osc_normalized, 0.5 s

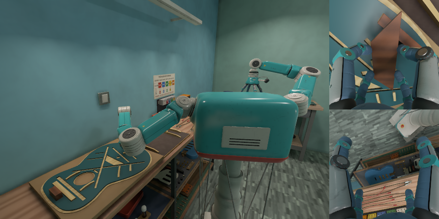R 371 -195 346, 0 0 -100, 0 100 0, 126, tips 0 -73 123, 72 0 123, 0 72 123, -72 0 123. L 39 611 84, 1 -1 -100, 84 -54 2, 59, tips 0 37 123, 35 0 123, 0 -35 123, -36 0 123. Base. Camera -768 257 556, 95 14 -28, 14 -99 -2

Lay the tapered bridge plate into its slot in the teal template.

[-0.002, 0.000, 0.001, 0.000, 0.000, 0.000, -1.00, 0.000, 0.000, 0.000, 0.000, 0.000, 0.000, 0.000, 0.000, 0.000, 0.000, 0.000, 0.000, -0.478, 0.239, -0.012, -0.010, 0.004, 0.892, 0.31, 0.000, 0.000, 0.000, 0.000, 0.000, 0.000, 0.000, 0.000, 0.000, 0.000, 0.000, 0.000, 0.000, 0.000, 0.000]
